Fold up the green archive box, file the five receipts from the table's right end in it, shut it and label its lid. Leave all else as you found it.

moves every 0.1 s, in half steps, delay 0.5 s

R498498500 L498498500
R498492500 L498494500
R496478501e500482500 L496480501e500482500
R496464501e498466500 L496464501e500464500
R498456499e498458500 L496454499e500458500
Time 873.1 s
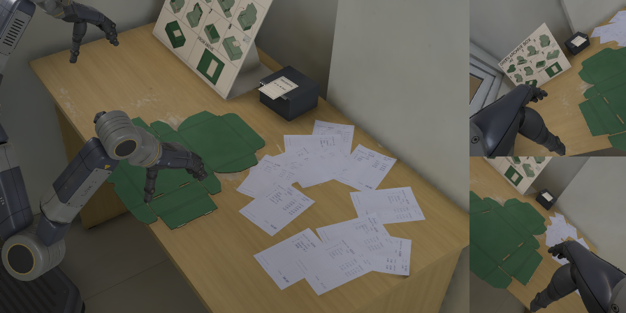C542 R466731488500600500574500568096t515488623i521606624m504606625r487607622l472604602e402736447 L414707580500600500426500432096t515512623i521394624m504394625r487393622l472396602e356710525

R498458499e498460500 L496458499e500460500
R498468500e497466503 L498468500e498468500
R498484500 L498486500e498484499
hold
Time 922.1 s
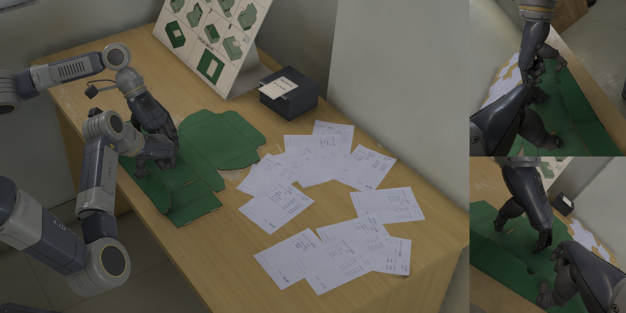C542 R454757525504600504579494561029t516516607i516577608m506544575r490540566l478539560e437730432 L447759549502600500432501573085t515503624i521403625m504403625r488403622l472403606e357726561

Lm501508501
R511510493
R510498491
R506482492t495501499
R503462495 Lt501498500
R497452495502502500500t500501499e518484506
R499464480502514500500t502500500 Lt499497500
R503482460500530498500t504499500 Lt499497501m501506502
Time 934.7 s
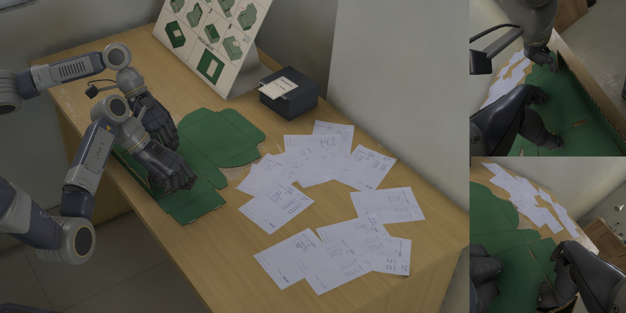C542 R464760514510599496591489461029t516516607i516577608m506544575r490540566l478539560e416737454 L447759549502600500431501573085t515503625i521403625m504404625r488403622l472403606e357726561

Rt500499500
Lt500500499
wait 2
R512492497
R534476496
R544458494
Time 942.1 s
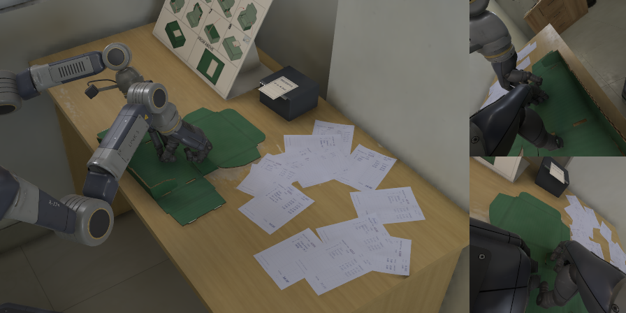C542 R470757535484599495593517532029t516516607i516577608m506544575r490540566l478539560e425729461 L447759549502600500431501573085t515503624i521403625m504403625r488403622l472403606e357726561

R514502421498540499500 Lt500500501m500499502
R519504399499552496500
R520504393499556496500e490528457
R518512393499556496500
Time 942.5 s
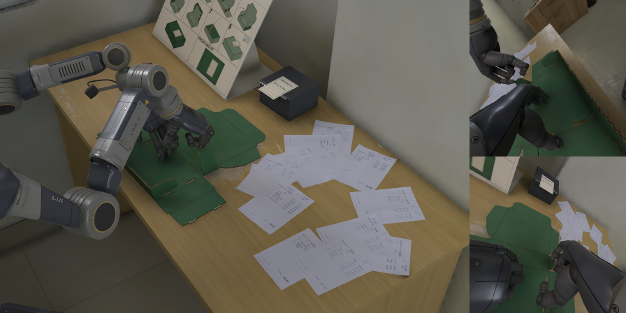C542 R472744531484599496594516529029t516516607i516577608m506544575r490540566l478539560e428726462 L447759549502600500431501573085t515503624i521403625m504403625r488403622l472403606e357726561

R516540410497556497500
R513566431497556497500 Lm501499501
R507568461497546497500
R503556487499532496500
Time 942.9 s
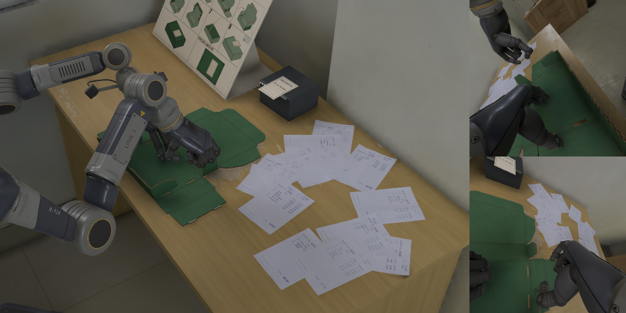C542 R475744511486599501599514493029t516516607i516577608m506544575r490540566l478539560e425732454 L447759549502600500432501573084t515503625i521403625m504404625r488403622l472403606e357726561

R500532498500516498500 Lt501500499
R498510500
hold
Lm501499502
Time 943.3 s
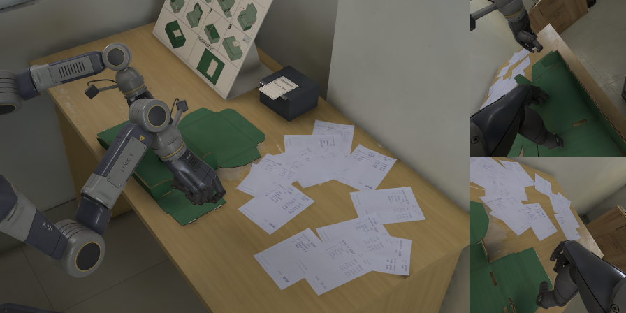C542 R478757496491599505587511453029t516516607i516577608m506544575r490540566l478539560e420737448 L447759549502600500432501573084t515503625i521403625m504404625r488403622l472403606e357726561

R500502498
R500510500
R500518500
R499518502
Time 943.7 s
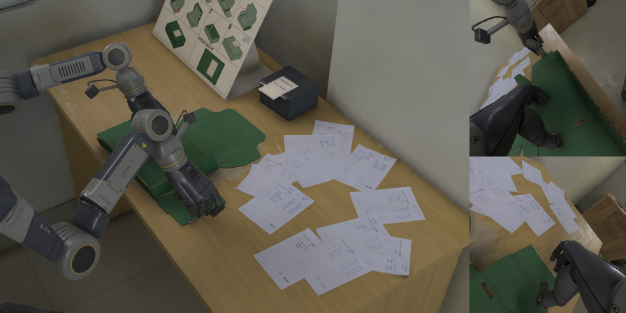C542 R478760496491599505585510449029t516516607i516577608m506544575r490540566l478539560e419738448 L447759549502600500432501573085t515503624i521403625m504403625r488403622l472403606e357726561

R497514503
R494508508 Lt500500501
R492502510
R494502508
hold
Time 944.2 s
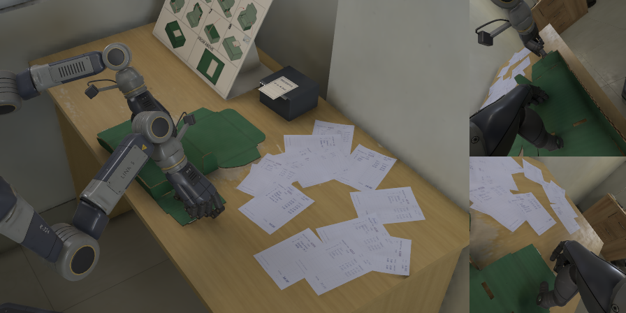C542 R478762496491599505585510449029t516516607i516577608m506544575r490540566l478539560e418738448 L447759549502600500432501573085t515503624i521403625m504403625r488403622l472403606e357726561

Lm502498502
Rt500502500
Rt500505499i501495499m500500499r500500499l501500499
R500502502t501511498i502489497m500500497r500500497l501500497
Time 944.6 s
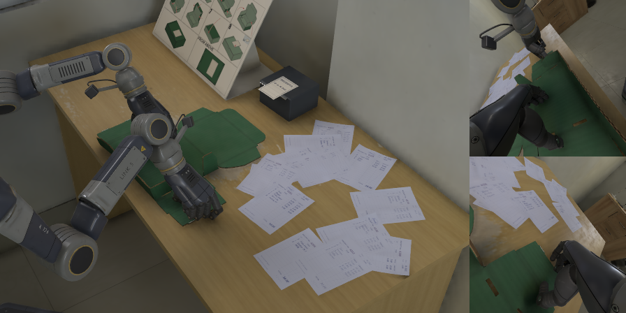C542 R477763498492599505585510449029t516516607i516577607m506544575r490540566l478539560e417738448 L447759549502600500431501573084t515503625i521403625m504404625r488403622l472403606e357726561

Rt501512497i502488496 Lt500500499
R499500502t500508498i501490497m500500497r500500497l501500497
R497494505503500503500t500506499i502488497m500500497r500500497l500500497 Lm501498501
R497486505504498507500t500502500i502488497m500500497r500500497
R497476507506498509500t501506499i502486496m500500497r500500497l500500498
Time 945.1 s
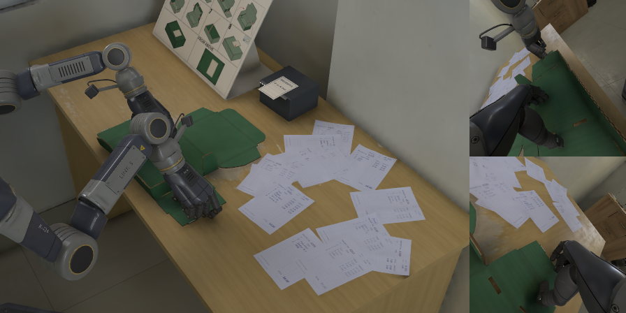C542 R477764498492600505585510449024t516521606i516576607m506544574r490540565l479539559e417738448 L447759549502600500431501573084t515503625i521403625m504404625r488403622l472403606e357726561

R495470512507498511500t501503499i502489496m500500497r500500497l501501498 Lm500497501
R492466516510498514500t501505498i502487495m500500497r500501497 Lt500499501
R491466521510498516500t500501500i501490497m500500497l500501498 Lm501495502
R489472521510498514500t500503499i501490497m501500497 Lm501494502
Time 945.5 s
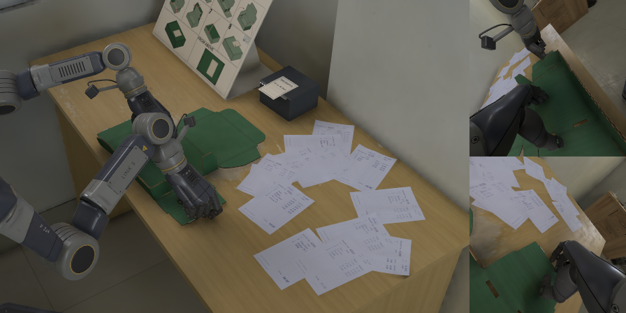C542 R478762497489599507585513448012t517530604i517572607m506544570r490540561l479539555e418738449 L447759549502600500431501573084t515503624i521403625m504405625r488403622l472403606e357726561

R489482521507496513500t500501500i501494499m501500497r499501498l500501498 Lm501493502
R490492519507496511500t502509497i502488497m500501498l500501499
R495500514506498509500t501507498i501491499m500501498l500501499
R497510505t501506497r500501499 Lm501493501
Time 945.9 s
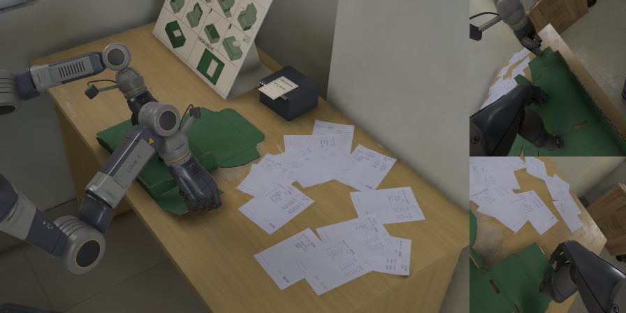C542 R477755499479597513582524449004t518535603i518565604m506544566r491541558l479540553e422735452 L447759549502600500431501573083t515503624i521403625m504406625r488403622l472403606e357726561

R500518502t501507496i502492497r500502499 Lt500501499
R503516503
R508508506500500500500t501512495i502487495 Lt500502499m501492501
Rt500511495 Lt500501500
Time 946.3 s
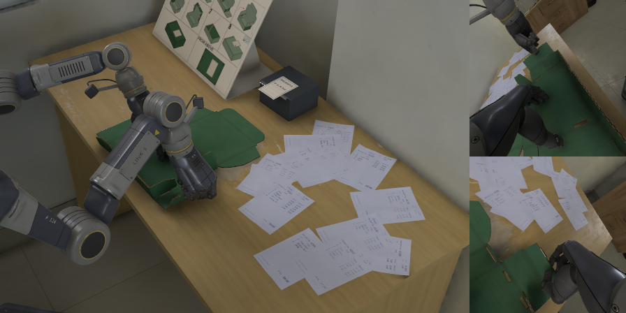C542 R475753503471594517581533452000t519539603i519558603m506545563r490542556l478541551e423733454 L447759549502600500431501573083t515502625i521403625m504405625r488403622l472403606e357726561

Rt500509496i501488495 Lm501492501
Rt500507497i500491496
Rt501512493i502487492m500500501
Rt502513492i503486492
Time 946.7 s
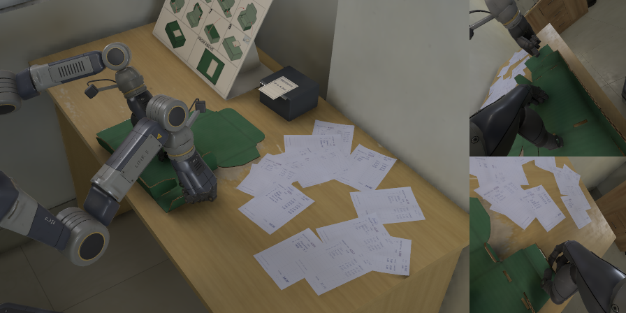C542 R475755503471594518580534451000t519540603i520558605m507545562r490543555l478542551e423733454 L447759550502600500431501573084t515503624i521403625m504404625r488403622l472403606e357726561

Rt502515491i504484491 Lm501492501
hold
R499504502i504484490
R499504502t502516490 Lt500499500m501491501
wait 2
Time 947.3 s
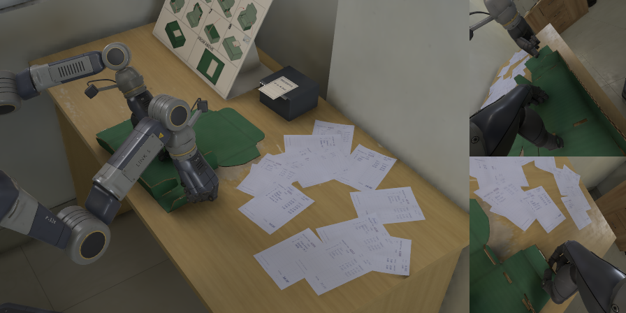C542 R476755503471594518580534451000t518540605i519556606m507545563r490543555l478542551e423733454 L447759550502600500431501573084t515503624i521403625m504404625r488403622l472403606e357726561

R497490505497498497500 Lm502491501
R494476510496498493500
R488468517496498491500
R483466523493498489500
R478468530493498487500e487490534
R474474537493498487500e466492549
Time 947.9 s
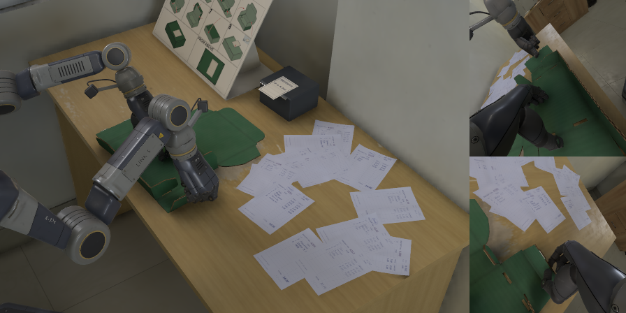C542 R476754503472595517581533451000t518540605i519556607m507545563r490543555l478542551e424733455 L447759550502600500431501573084t515503624i521403625m504404625r488403622l472403606e357726561

R469482542496498491500e462492548 Lt499500501
R467492545496498493500e468492538
R469502544496498493500 Lm501491501
R474510539496498493500
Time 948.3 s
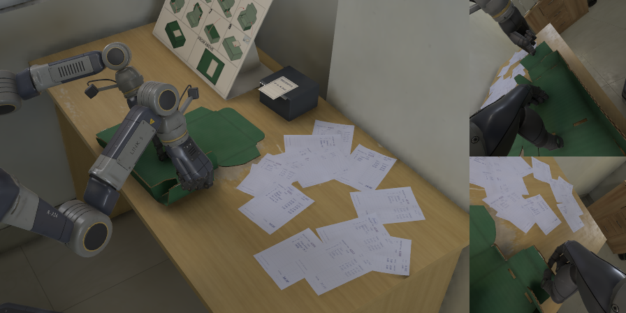C542 R473748507480597512583524449000t519540605i519556607m507545563r490543555l478542551e423731459 L447759550502600500431501572084t515503624i521403625m504404625r488403622l472403606e357726561

R485510524 Lt500498501i500503501m501499501
Rt498520486i503485492 Lt501490501i500507501m500503500
Lt501481501i500511501m501506500
Ri502486494 L497518495501502506500t501470499i500515500m501509500
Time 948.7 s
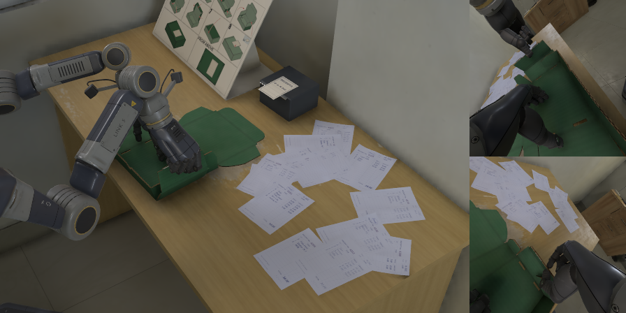C542 R466744515487599508584515448000t521538607i519556605m507545563r490543555l478542551e416729467 L447759550502600500431501572084t515502625i521403625m504404625r488403622l472403606e357726561

Li500514501
R504506499501498504500t499516489i502489496 Lt502480499i500507501m500504500
R520502479504498509500t499506497i500496499 Lt502492499i500500501m500498500
R537498456507498513500t500499500i499500500 Lt501502500i500498500m500495501
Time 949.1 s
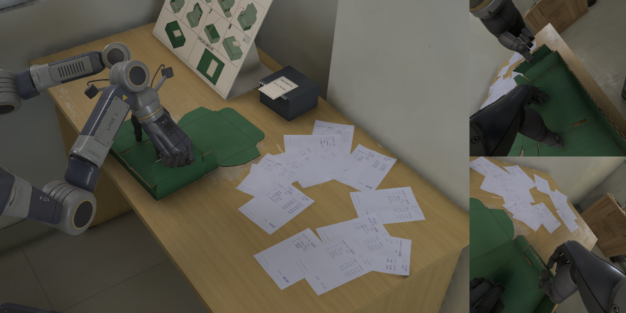C542 R464745518490599507585513448000t521537607i519556604m507545563r490543555l478542551e415729469 L447759549501600501431500573080t514501626i521407626m503405625r488403622l472403606e358726561

R539496450505498511500t500498500i500502500e509506486 Lt501507500i500496500
R533488457t500499500i500500499e503502495 L497518497t501509500i500495499m500496500
R525470467t500498500i500501500e493494514 L495498497t501510500i500493500
R522456470t500496500i499503500e485486530 L495470497t500511500m500497500
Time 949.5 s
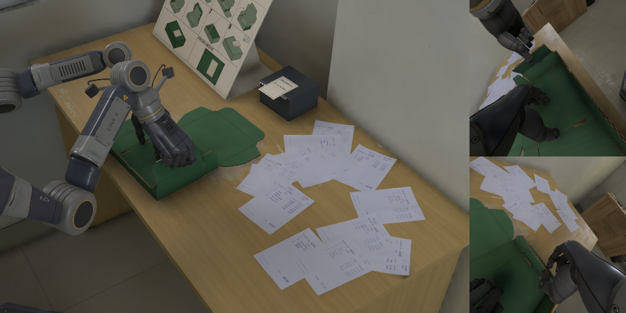C542 R466744517487599509584515448000t521537607i519556604m507545563r490543555l478542551e416729468 L446759549500600501432499573059t514486626i521413626m504411625r488403622l472403606e358726561

R523458466t499490501i499509502m500499504r500499502l500499501e490484527 L498426499t500510499i500494499m500498500r500501500
R524466461t498491501i499510503m500500506r500498506l500498505e501486514 L498404499t500507499i500496499m500498500r499500500
R514480472t497493501i499508503m500500506r500498504l500499504e503492505 L497436497r500499500
Rt497498499i499504502m500500506r500498506l500500505 L499478496r500499500
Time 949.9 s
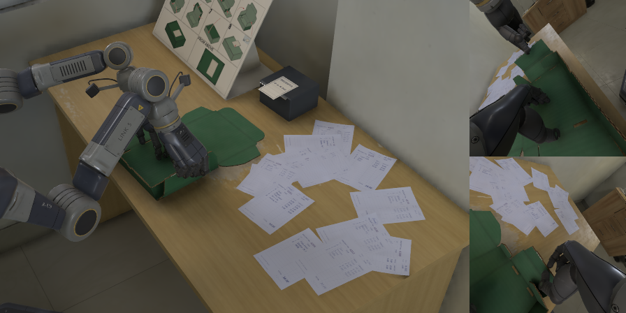C542 R474740507482598511584521450001t521535607i519557604m507545563r490543555l478542551e417729467 L446758549499600500432499573072t515494626i521408626m504406625r488403622l472403606e358726562

Rm500499505r500499505l501499504
R500500500l501499504 L498500500
Rm500500502 Ll501503502
Rr500500502 Lt500501500i499499500m500506499r500502500
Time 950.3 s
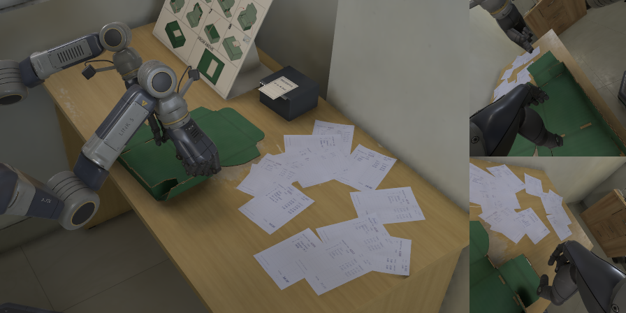C542 R478734501482598511584521450015t518525608i518567607m507544569r490541560l478540555e416727471 L446743549499600501432499573083t515502625i521404625m504404625r487403622l472403606e361721565

Rl500500501 Lt500504500i498495500m500527492r500518498l501508503
Lt500507499i496493499m501547471r501547482l504534500
Lt500508498i495493498m502544455r502553456l507554479
Lr503536450l506547455
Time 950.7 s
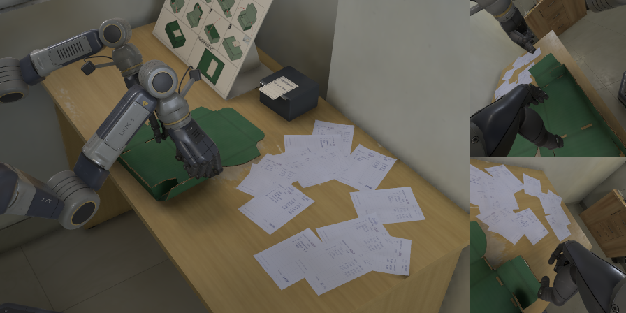C542 R478734501482598510584521449015t517526607i517568607m507543573r490540565l479539559e416727471 L446743549499600501432499573084t515502625i521404625m504404625r487403622l472403606e361720565

Lm501507480r501512463l503521455
Lm500502493r501501485l500502472
Lt500501500m500500495r500500495l500499493
Ll500500498
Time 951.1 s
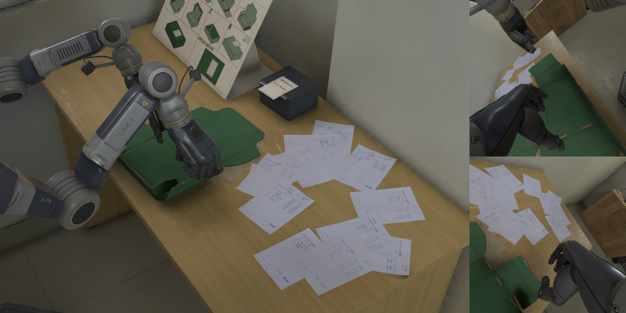C542 R478734501482598510584521449015t517526607i517568607m507544574r490540566l478539560e416727471 L446743549499600501432499573071t515509624i517397625m505450598r488448603l476440606e361720565

Ll500500498
Ll500500498
Ll500499499
Rt500499502i500503504m499500502
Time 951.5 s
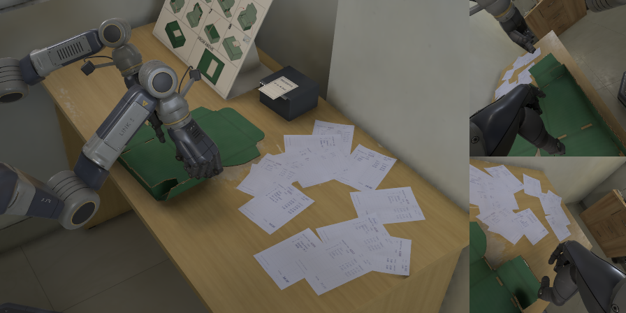C542 R478734501482598510584521449015t517526607i517568607m507544574r490540566l478539560e416727471 L446743549499600501432499573071t515512623i515395624m506457577r490460567l479461561e361720565

Rt501492510i500512513m499502516
Rt502478517i501526517m498515537 Ll501500500
Rt499468514i505532512m499547547
Rt499471506i505524503m501559534
Rt498483500i506511499m502542515
Rt498493499m502523501
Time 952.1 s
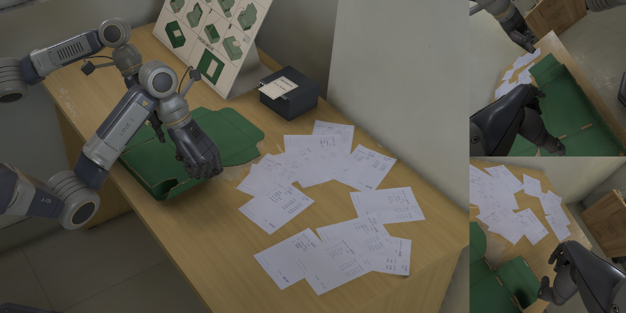C542 R478734501482598510584521449019t517524610i517572613m506543578r490540566l478539560e416727471 L446743549499600501432499573072t515512623i515395624m506456575r490460566l478461560e361720565

Ri502503499
Rt499499500
Rm500502500
hold
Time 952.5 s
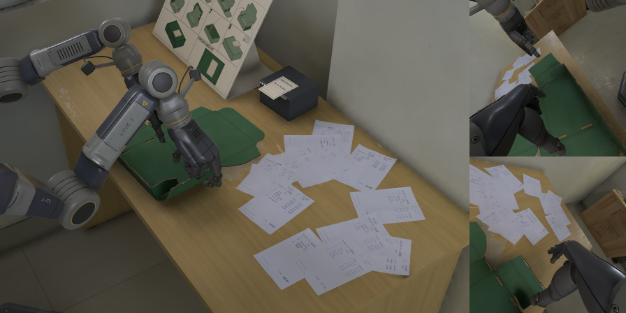C542 R478734501482598510584521450095t517490624i522603625m506598626r490540566l478539560e416727471 L446743549499600501432499573072t515512623i515395624m506456575r490460566l479461560e361720565

hold
R493496504501484498500t500508501i500494500m500493500 L492498500500486500500t500488502i500513502
R488494509503464497500t500514502i500488501m500488500 L482498502501470498500t500484501i500518498
R481490515505444497500t500515501m500488500 L470500503501454498500t500484498i500516496e452534489
R476488520505430495500i500490500m500488500 L462500505501440498500t500488492i500513486e444540480
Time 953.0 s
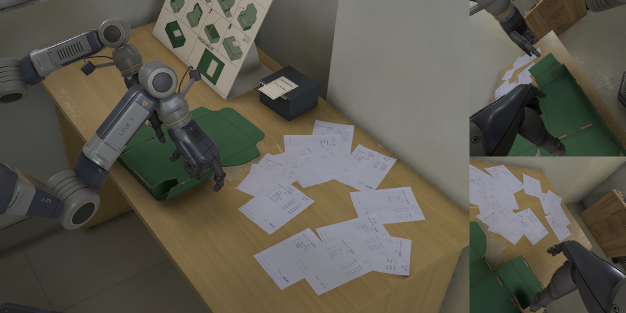C542 R478734501482598510584521450096t515488623i524604625m507606625r490540566l478539560e416727471 L446743549499600501432499573072t515512623i515395624m506456575r490460566l479461560e361720565

R474488522505424495500i500490500m500488500 L461498507503434497500t501488485i501510485e448544469
R474490522505422495500i500490500m500488500 L462498505503434495500t501490485i500504492e456542463
R474492522507422494500t500501498i500490500m500488500 L462500505501434496500t500495491i501503495
R475492524507424496500t500509500i500489500m500488500 L462500505501436498500t499498498i500501500
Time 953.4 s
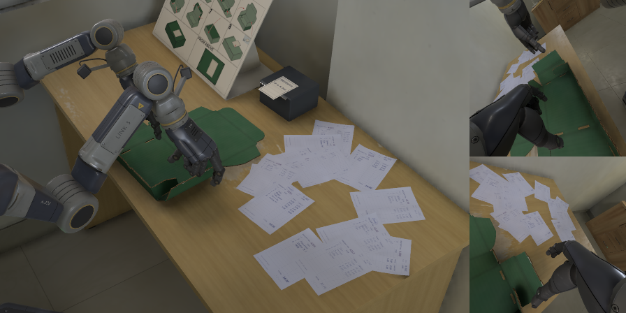C542 R476733503482598508594520473081t515499624i524593626m507596625r490540566l478539560e415729469 L443743550500600501418499557048t515498624i515412623m506456575r490460566l479461560e354725564

R475494524505424497500t500511500i500494500m500495500 L462500505501436498500t500493500i501509497m500500498r500500498l500500498
R477498524505422495500t500511500i500494500m500495500 L461500507503434497500t500497499i500502499m500500499r500500499l500500499
R477500524507422494500t500510500 L461500507504434499500t501491497i501508497m500500497r500499498l500500498
R475504526507424496500t500505499i500493499m500494499r500500499l501500499 L462500505502434500500t500503499i499496500m500500501r500500501l500500501
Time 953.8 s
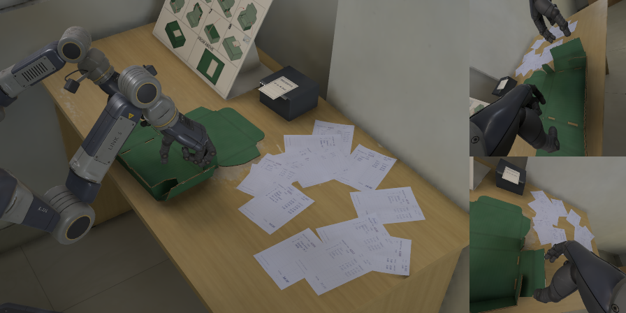C542 R470731508483599501594516531062t515505624i524582626m507581626r490540566l478539560e414732465 L434743552502600503401502510031t516485608i516421610m506457575r490460566l479461560e343735555

R477508526507424496500t500501500i500499500m500499500r499500500l501500500 L462500505501434498500
R479512525505422495500t500505499i500498499m500497499r500500499 L462502505503436497500i499494501
R480516521505422495500t500502500i500502500m500502500r500500501 L462502505504436499500r500500501e510502491
R482520519507424496500 L463504507502434500500e516496500
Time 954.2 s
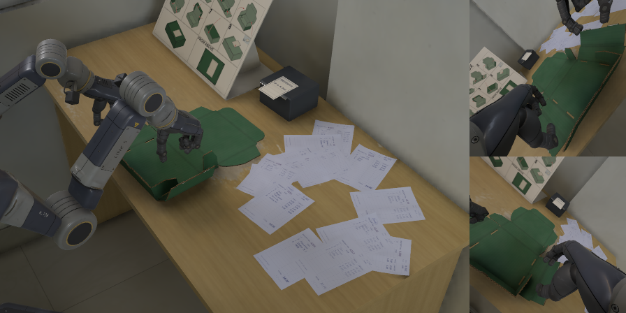C542 R465731514488599496560511579041t515517625i524573626m507573626r490540566l478539560e416733463 L426743553503600505408504461023t516480607i516427607m506456573r490460565l479461558e339741545

R487524515507424496500i500502500 L463506507502434500500e521496501
R490530511505426495500 L464508504502436500500e523500493
R493532506505444495500 L474510504501448498500e522508462
R494532501503464497500 L484514502500460500500e518514436
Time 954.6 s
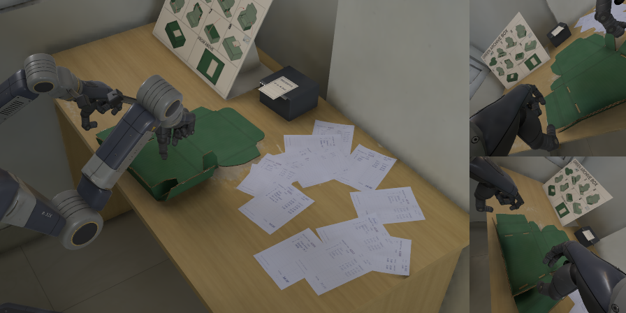C542 R460734520495600495498505600034t515522624i524571625m507571625r490540566l479539560e420731463 L416743555502600508444508418029t516483607i516423608m506456574r490460566l478461559e340743539

R496532499502472500500 L484516500500466502500e516512430
R498538500502478500500 L485516499502466500500e516508437
R498548500501488498500 L490516500502466500500e518502444
R498550500 L494516499502472500500e516498455
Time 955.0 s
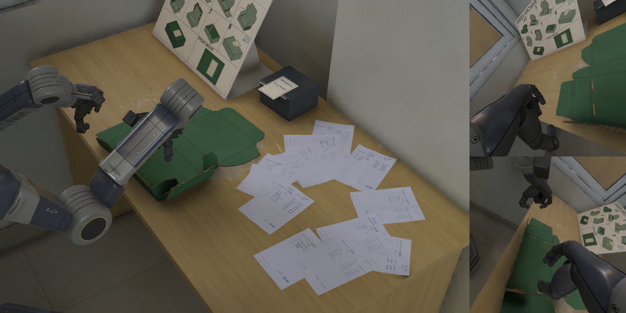C542 R459740523500600497455503589036t515522624i524572625m507573625r490540567l479539560e424728463 L410745557502600509481509402029t516483607i516422608m506456574r490460566l478461560e343744535

R498530499 L498510499502484500500e511498477
hold
hold
hold
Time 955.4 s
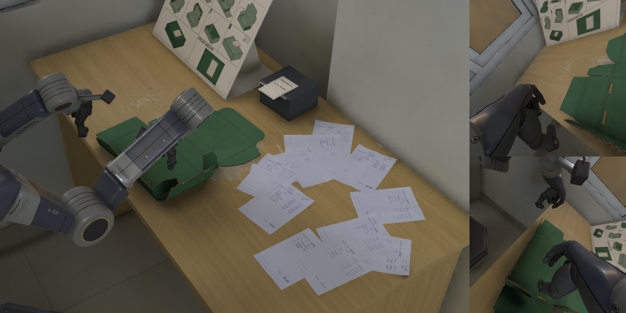C542 R459749523501600498441502581036t515522624i524572625m507573625r490540567l479539560e424729461 L408748557499600510507510401029t516483607i516422608m506456574r490460566l478461560e347746521

hold
hold
hold
L500498498
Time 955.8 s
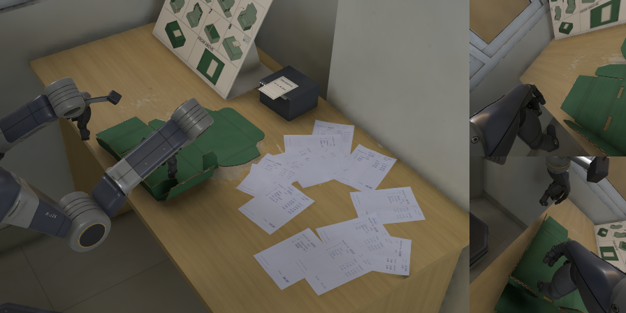C542 R459753523502600498441502581036t515522624i524572625m507573625r490540567l479539560e423730460 L407750557498599510514510402029t516483607i516422608m506456574r490460566l478461560e348746518

R498498500
hold
R498498499
L498500499
R496514499 L498524500
R494534501 L499558502
R494540501 L504560507
R498534499 L511538512
R500522498 L523516517
Ri500501501 L533504525
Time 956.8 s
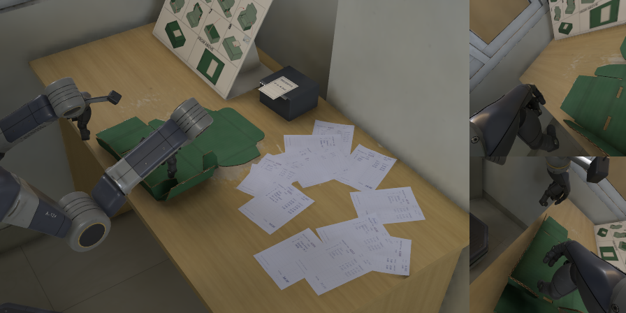C542 R458753523502600499441502581036t515522624i524572625m507573625r490540567l479539560e422731460 L408750557499599510514511402029t516483607i516422608m506456574r490460566l478461560e347746518

R501518496498500500500 L540500530
Rt499500500m500501501 L541500527
Ri500502501 L544498522
L547496516
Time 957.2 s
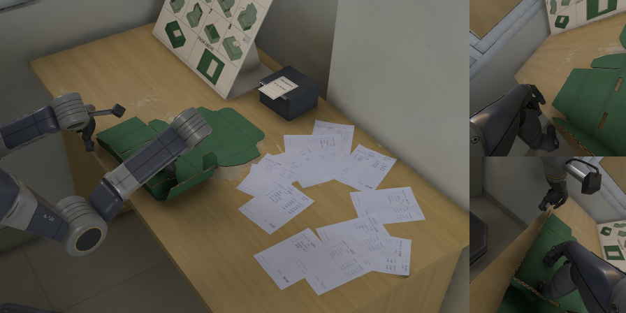C542 R458759524502600499441501581035t515522624i524571625m507572625r490540567l479539560e421732459 L409761559498599510514510402029t516483607i516422608m506456574r490460566l478461560e344746518

L548494505
Rt499499500m499501501 L552494494t501500499
Rt499499501 L553496479
Ri500503501 L547498466
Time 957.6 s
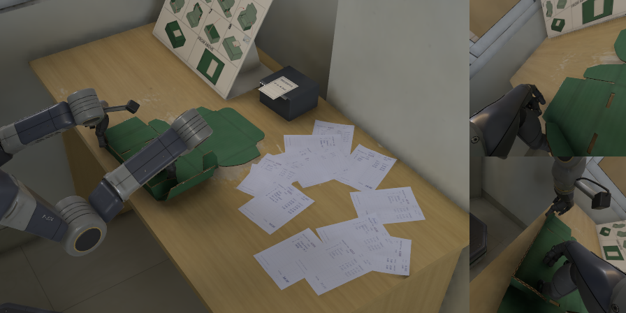C542 R458759524501600500441501581035t516522624i524571625m507572625r490540567l479539560e421732459 L418761565498599510514510402029t515484607i516422608m506456574r490460566l478461560e353744519

L533498455
Rt498498500m500501501 L519498448
L505500452
L495500462
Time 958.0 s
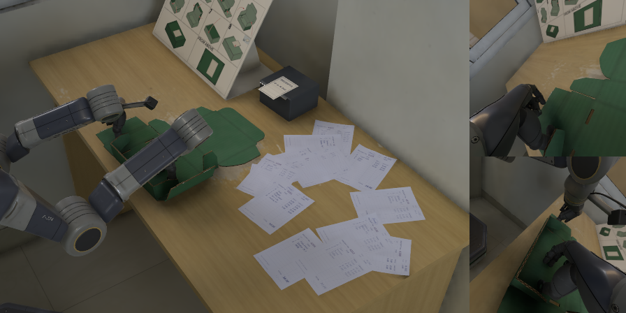C542 R458759524501600500441501581035t516522624i524571625m506572625r490540567l479539560e421732459 L429760565498599510514510402029t515483607i516422608m506456574r490460566l478461560e363740520

L493500477
L496500491t500501500
Ri499504501
hold
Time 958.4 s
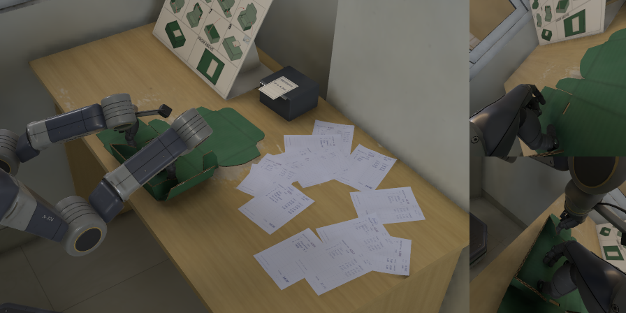C542 R458759524501600500441501581035t516522625i524572625m506572625r490540567l479539560e421732459 L435760555498599511514511402029t516483607i516422608m506456574r490460566l478461560e366739518

Rt498498500m501501501 Lt500501500
hold
Rt498497501
hold
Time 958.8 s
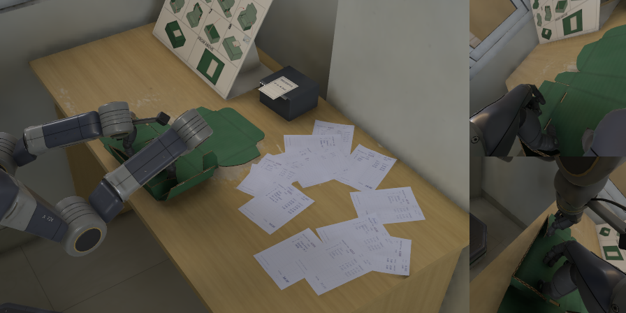C542 R458759524501600500441500581035t515522624i524571625m506572625r490540567l479539560e421732459 L434760551499599511514511402029t516483607i516422608m506456574r490460566l478461560e365739517

hold
Rt498497500i500504501
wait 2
Rt499497500
Ri500505501
Rt499498500 L502488518
L505470540
L506452544
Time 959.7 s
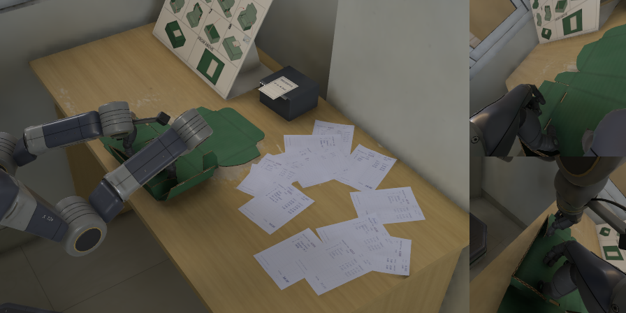C542 R458759524501600500441500581036t514521624i524572625m507572625r490540567l479539560e421732459 L434760551499599510514511402030t516484607i516422608m506456574r490460566l478461560e365739517

Rt500498500m500502500 L505440532
L497452488500510500500
Rt500499500 L489478435500524500500
L480498406500532500500
Rm499501501 L471506404500534500500
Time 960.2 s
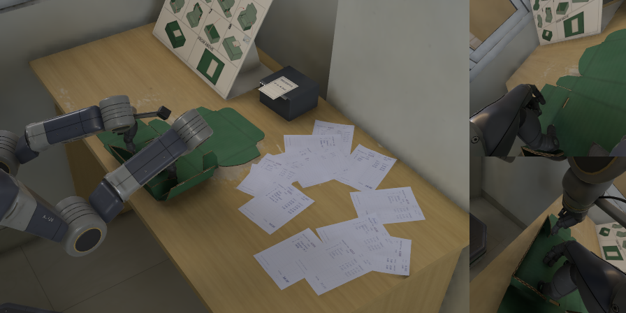C542 R458759524501600500441500581036t514521624i524572625m507572625r490540567l479539560e421732459 L435756557498599510514510402030t516484607i516422608m506456574r490460566l478461560e368738519

Ri500505501 L477520429500524500500
Rm499500501 L489536462
Rt501499501 L501536487
L509524504
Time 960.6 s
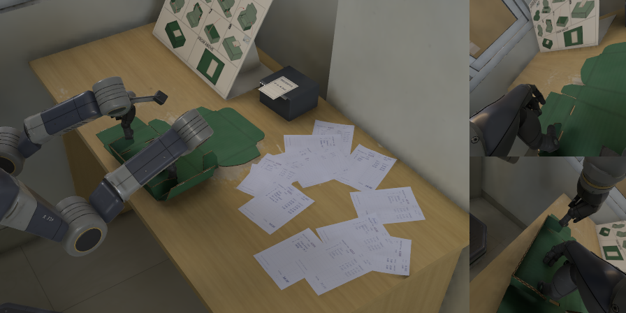C542 R458759524500600500441500581037t514521624i524572625m507573625r490540567l479539560e421732459 L434747550500599510502510401030t516484607i516422608m506456574r490460566l478461560e365739517

L513512511498500500500
Rt501500500 L513506511
Ri501505501m500499500 L510502508t500499500
hold
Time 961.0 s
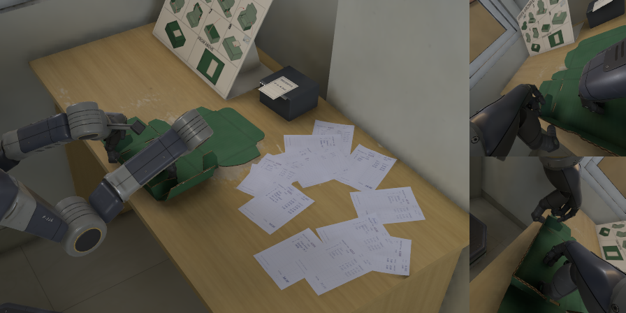C542 R458759524501600500441500581037t514521624i523572625m506573625r490540567l479539560e421732459 L430753537501599511488511401030t516484607i516422608m506456574r490460566l478461560e358743515

L496496499
Rt501500500 L489490496
L486476501
Rt501500500 L486458511
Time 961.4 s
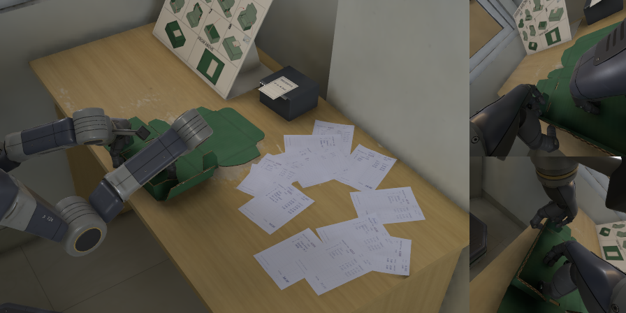C542 R458759524501600500441501581037t514521625i523572626m506573625r490540567l479539560e421732459 L433755538501600510488510401030t516484607i516422608m506456574r490460566l478461560e359742515

L496464528498496500500
L510486541496490501500
Rm501499500 L523500560492484500500
Ri500505501 L533502579487478499500
